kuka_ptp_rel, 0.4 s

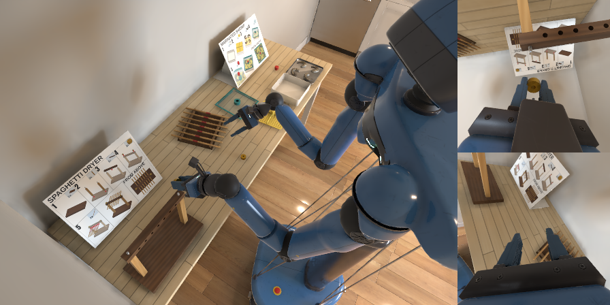R joints 24 -4 127 41 -84 101, 507 -251 279, 72 39 -57, 69 -54 49, 50. L joints -11 11 126 0 -81 158, 600 110 360, 81 -16 -57, 39 87 31, 27. Torso joints 815. Base. Camera 332 561 1234, 13 -58 -81, -96 -26 4

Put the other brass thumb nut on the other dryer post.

R: PTP_REL {A1 -0.03, A2 0.16, A3 -0.26, A4 -0.02, A5 0.04, A6 -0.01}
L: PTP_REL {A1 -0.02, A2 0.13, A3 -0.28, A4 -0.02, A5 0.09, A6 0.01}
L: GRIP(0.0)
SET_base({forward -25.1, left 0.5, turn_left 0.00})
